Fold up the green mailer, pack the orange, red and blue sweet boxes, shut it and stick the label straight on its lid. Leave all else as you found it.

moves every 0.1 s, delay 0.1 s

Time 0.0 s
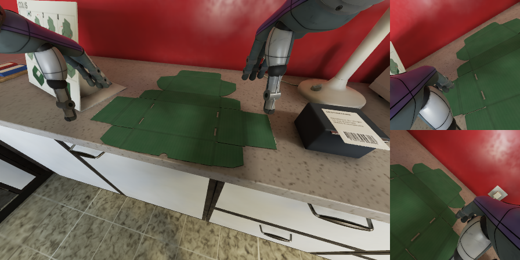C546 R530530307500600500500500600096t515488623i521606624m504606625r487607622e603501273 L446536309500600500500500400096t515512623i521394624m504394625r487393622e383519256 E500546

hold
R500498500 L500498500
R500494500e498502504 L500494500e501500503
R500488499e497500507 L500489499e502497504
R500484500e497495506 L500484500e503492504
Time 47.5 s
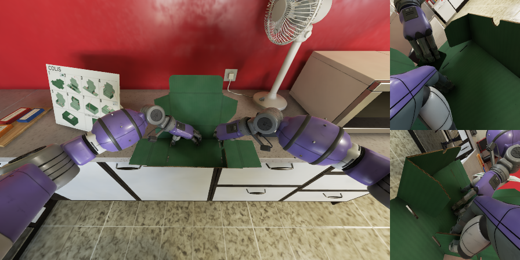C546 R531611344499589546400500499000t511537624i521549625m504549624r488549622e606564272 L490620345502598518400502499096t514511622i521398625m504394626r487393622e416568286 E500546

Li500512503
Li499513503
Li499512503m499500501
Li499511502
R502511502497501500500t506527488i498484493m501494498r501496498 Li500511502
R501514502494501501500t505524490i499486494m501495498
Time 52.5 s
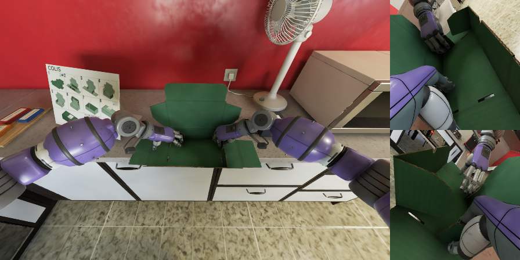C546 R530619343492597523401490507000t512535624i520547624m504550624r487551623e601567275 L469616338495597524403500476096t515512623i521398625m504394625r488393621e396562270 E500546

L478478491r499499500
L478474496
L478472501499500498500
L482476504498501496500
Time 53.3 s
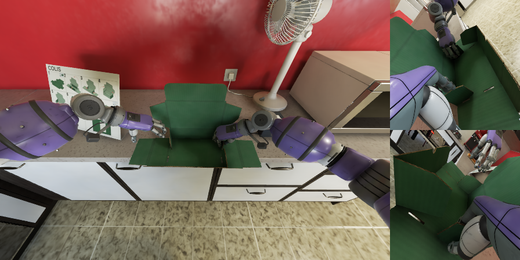C546 R530619344492597523401490507000t512535624i520547624m504550624r487551623e601567275 L455598336500598521403506477096t515512623i521398625m504394625r487393621e387552264 E500546

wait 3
L501502503
L501503504
L500502503
hold
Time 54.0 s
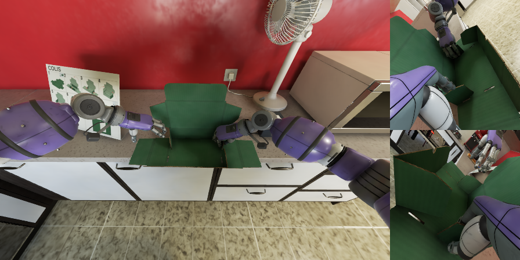C546 R530619344492597523401490507000t512535624i520547624m504550624r487551623e601567275 L455599336500598521403505477096t515512623i521398625m504394625r487393621e388552264 E500546

hold
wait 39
L502500492498502500500t500492501i500501500m500504500r500505500
L503499481496504500500t500491501i500507500m500510500r500511500
L504499470494506501500t500492500i500508499m500513500r500513500
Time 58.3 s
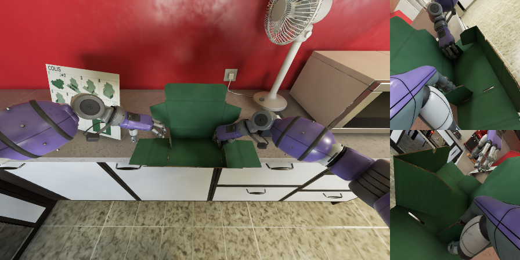C546 R530619343492597523401490507000t512535624i520547624m504550624r487551623e601567275 L455598334501598520403505478096t515510624i521400626m504395625r487395621e387552264 E500546

L505498461493507501500t500494500i500506499m500506500r500506500
L506497454492508501500t500495500i500501499m500505500r500504500
L506498453491509501500t500495501i500501500m500502500
L507502454491509501500t500499500m500502500
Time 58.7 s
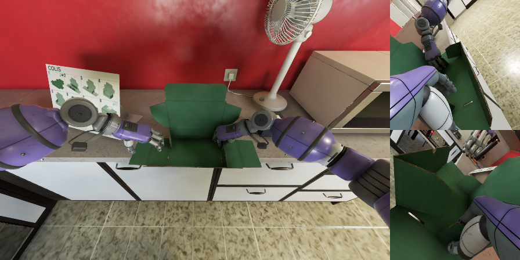C546 R530619344492597523401490507000t512535624i520547624m504550624r487551623e601567275 L458597315501600510401502489077t515499624i521408625m504407625r487407621e383549256 E500546

L509508459492507501500
L510520474494504501500
R501514500499500500500 L510529491497502500500
R501514499505500498500 L509526506
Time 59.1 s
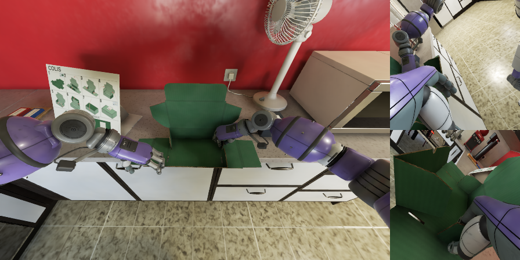C546 R530619344492597523401490507000t512535624i520547624m504550624r487551623e601567275 L461603300500600500400500497075t516499624i521409625m504408625r487408621e383551254 E500546

R500514498511500496500 L505516517e508509513
R500514497514501495500e508501489 L502507521
R500514497514501496500 L501503520
R500514497514501496500 L501501513r500500501
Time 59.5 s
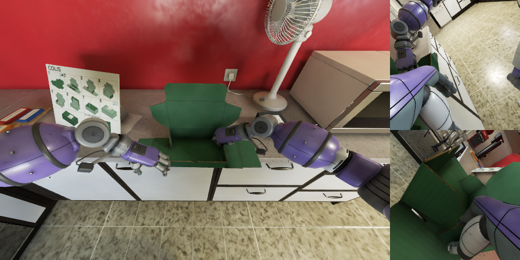C546 R530619343496592538400493506000t512535624i520547624m504550624r487550623e604567272 L463608305500600500400500498075t515499624i521409625m504408625r488408621e385553258 E500546

R501514497515501495500
R501514498515500494500 L500501502
R501514498515501494500 Lr499500500
R501513498514501495500
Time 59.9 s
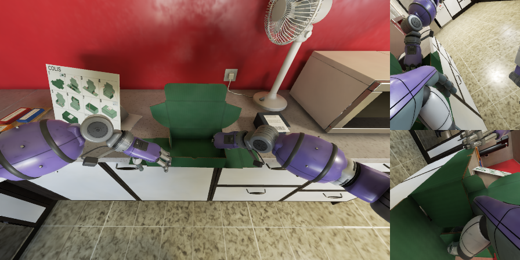C546 R529619343503579561400498506000t512533625i520545624m504548624r487548622e607570264 L463609307500600500400500498075t516499624i521409625m504408625r488408622e386554260 E500546

R502513498513501495500 L499501502
R502512499508501496500 L491502501500499500500
L481504500500498500500
L470506499500497500500
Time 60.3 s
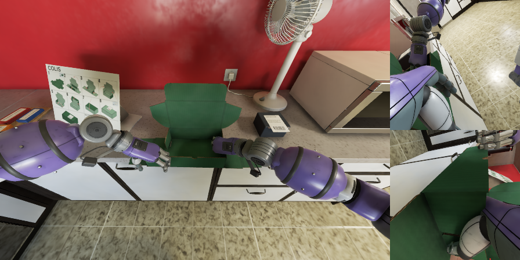C546 R529619342507569573400502507000t513533625i520545624m504548623r487548621e606574260 L461609307500600500400500497075t516499624i521409625m504408625r487407622e384553257 E500546

R502512500501500499500 L466507500499496500500
L471510510
L482513521
L495513528
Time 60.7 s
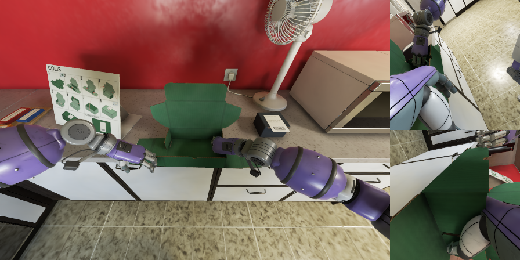C546 R529619343506569573400502507000t513533625i520545624m504548623r487548621e606574261 L449612308501600500400501493075t516499624i521409625m504408625r487407622e382551253 E500546

L504512530500499501500
L513509528
L520506525r500500499
L525503521
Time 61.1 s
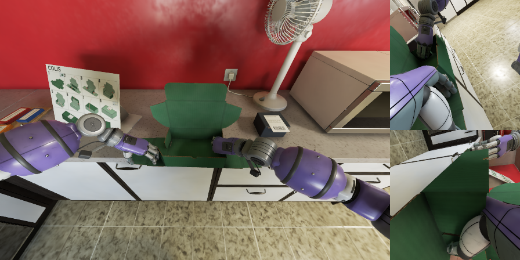C546 R529619342507569572400502507000t513533625i520545624m504548623r487547621e606574260 L451617321500600500400500493075t516499624i521409625m504408625r487408622e389558263 E500546

L530502516e516507522
L531500508
L532500501
L528500494i500499500r500500501
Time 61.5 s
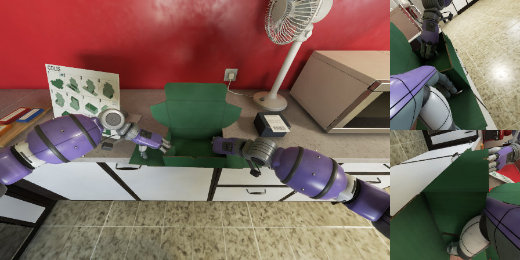C546 R529619342507569572400502507000t513533625i520545624m504548623r487547621e606574260 L463617326500600499400500493075t516499624i521409626m504408625r488408621e396561271 E500546

L524500489
L517500486500499500500
L511501487
L505501492
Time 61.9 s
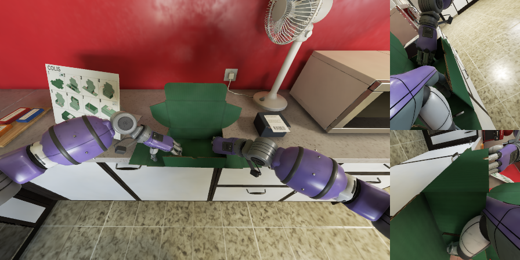C546 R529619342507569572400502507000t513533625i520545624m504548623r487547621e606574260 L472617322500600500400500492075t516499624i521409626m504408625r488408622e397562271 E500546

hold
L501501501500500500500i501499499
hold
hold
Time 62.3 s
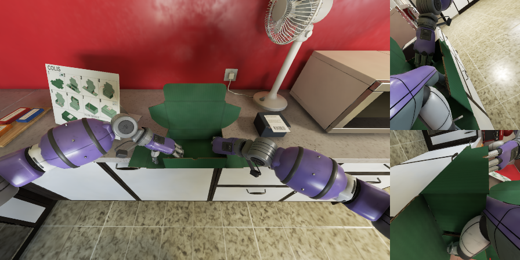C546 R529619342506569572400502507000t513533625i520545624m504548623r487548621e606574260 L473617320500600500400500491075t516499624i521409625m504408625r488408622e397562271 E500546

Le502508496
L501500500i500498500e505518492
Le508523490
Li501499501e510525490
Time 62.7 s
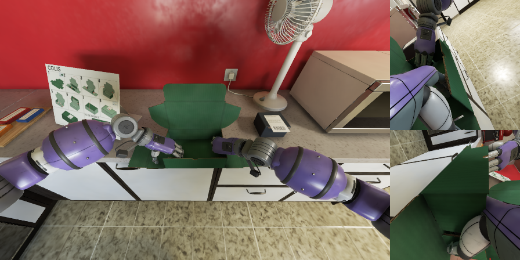C546 R529619342506569573400502507000t513533625i520545624m504548623r487548621e606574260 L473617320500600500400500491075t516499624i521408625m504408625r488408622e398566269 E500546

Le512526490
Le515526490
Le517526490
Li500501500e519525490
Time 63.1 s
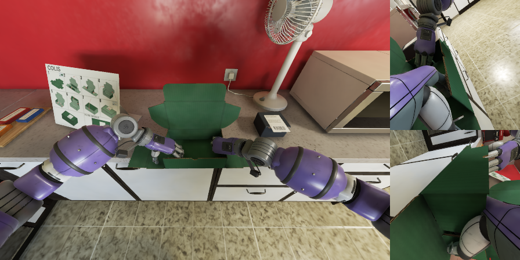C546 R529619342506569572400502507000t513533625i520545624m504548623r487548622e606574260 L473617320500600500400500491076t516499624i521407626m504408625r488408622e405580264 E500546

Le521525491
L498499502t499495500i500502500m500504500r500503500e520521493
L492493507t499489500i500508500m500510500r500508500e510509499
L486486512t500487500i500511500m500512500r500511500
